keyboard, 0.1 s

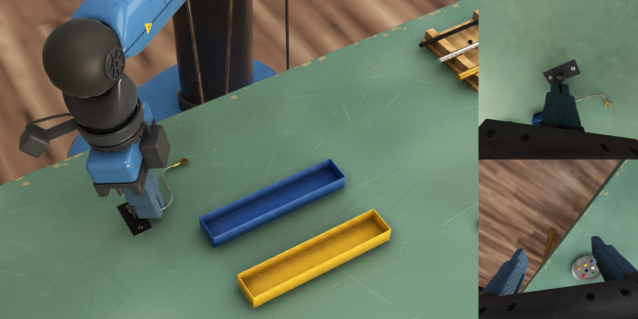R -417 575 599, 0 100 0, 96 0 -27, 94. L -121 706 557, 17 99 -2, 12 0 99, 2. Camera 733, -2 75 66, 100 2 0

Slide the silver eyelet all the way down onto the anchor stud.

L> f1 x2
